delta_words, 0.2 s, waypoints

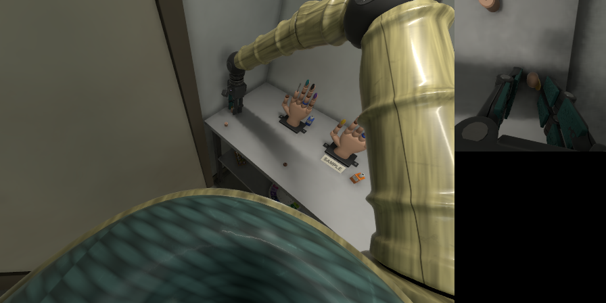R 41 585 672, 0 100 -1, -45 1 89, 36. Camera 1366, 0 83 56, 100 0 0

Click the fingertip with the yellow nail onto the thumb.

R right 0 close 36
